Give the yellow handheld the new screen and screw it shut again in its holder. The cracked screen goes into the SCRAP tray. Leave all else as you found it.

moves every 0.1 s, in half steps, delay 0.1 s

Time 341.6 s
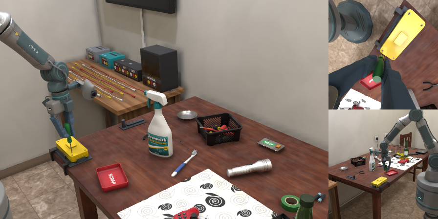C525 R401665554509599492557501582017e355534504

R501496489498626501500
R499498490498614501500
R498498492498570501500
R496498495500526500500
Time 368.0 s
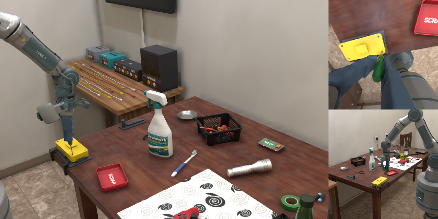C525 R399667551488599500512502401017e361535502

R499472498
hold
hold
R497498499
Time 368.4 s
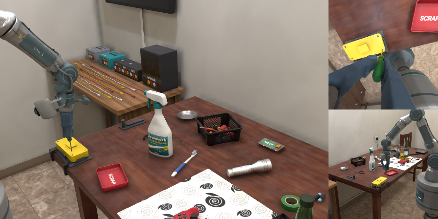C525 R399663551488599501508502400017e359534500

hold
R497494499500508500500
R501488502500534500500
R506482504500566500500
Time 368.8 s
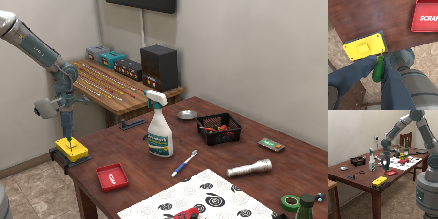C525 R399663551488599501506502400017e359534500

R508486506500594500500
R509492508500610500500
R509496510500616500500
R511496509500618500500
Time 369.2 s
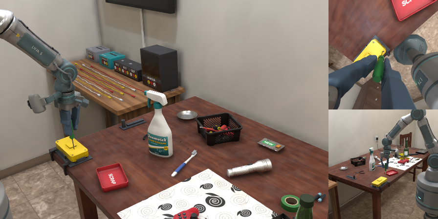C525 R401661552490599507449501414017e358532497

R511496509502618499500
R511496507502620499500
R511494507500620500500
R513494506500620500500
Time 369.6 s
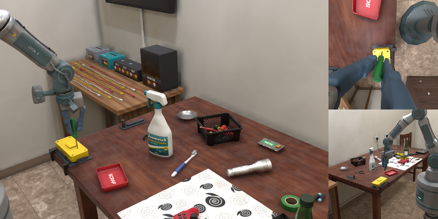C525 R403661554499599512402501479017e356531496

R513496506500618500500
R510496505502620499500
R510496505499620498500
R509494503499620498500
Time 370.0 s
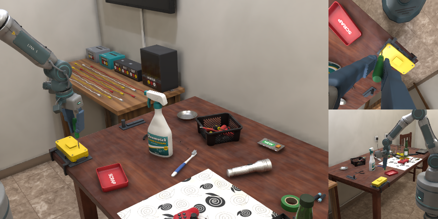C525 R406660556507599509419501559017e355531497

R510496505500620500500
R509496503500620500500
R509496503499620498500
R508496504499620498500
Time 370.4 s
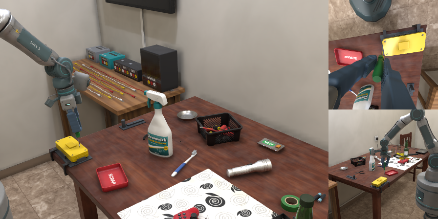C525 R408660557511599500490501600017e356533501

R508496504499620498500
R508496506500620500500
R508496506500620500500
R506494504500620500500
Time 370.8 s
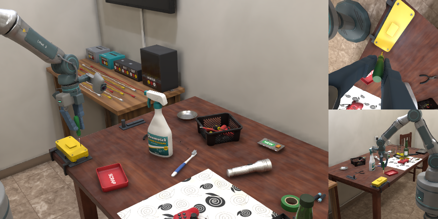C525 R410660558508599491568501573017e359536506

R506496504497618499500
R506502504498610501500
R504520505500584500500
R503530501500552500500
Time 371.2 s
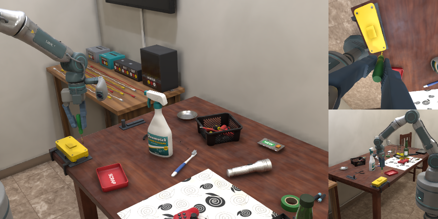C525 R412660559499599488600501500017e363539509

R498522501500524500500
hold
hold
hold
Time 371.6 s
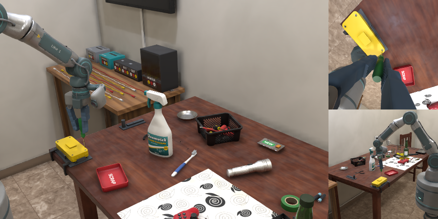C525 R412664560495599489597502476017e366541511

hold
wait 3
R497500497500506500500
R495508497500534500500
R493516498500558500500
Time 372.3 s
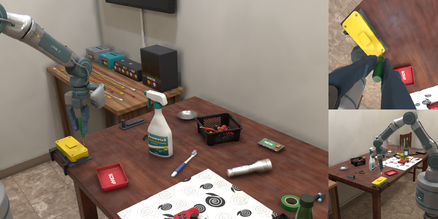C525 R412664560495599489597502475017e366541511

R495516497500546500500
R497510497500520500500
R499504498
R497502499
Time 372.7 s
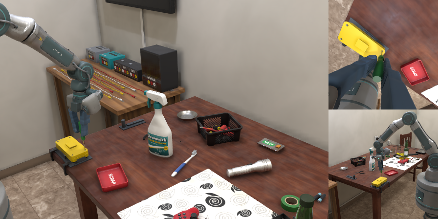C525 R412667560492599491586502449017e368542511

hold
R497500499
hold
hold
R501500502500454500500
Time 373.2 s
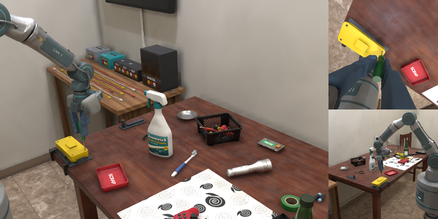C525 R412668560492599491586502449017e368543512

R503500503502406499500
R502500506502380499500
R500500506502380499500
R498500507502380499500
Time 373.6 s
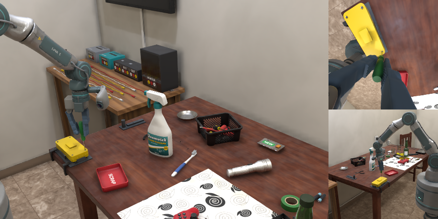C525 R412668561499599488600502507017e367543513

R496500508502380499500
R496500506502378499500
R494500506500378500500
R493500504500380500500
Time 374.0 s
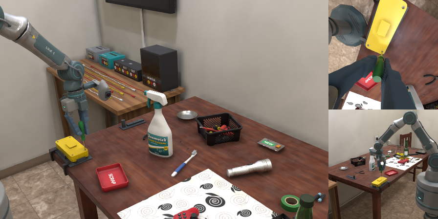C525 R412668563509599492561501579017e363541512

R490500503500380500500
R490500501500380500500
R489500499500380500500
R489500497500380500500
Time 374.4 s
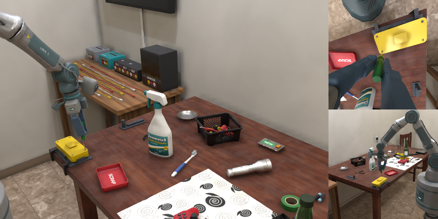C525 R411668564512599501483501598017e361538509

R490500495500380500500
R489500493498382501500
R491500492498384501500
R493500492497384499500
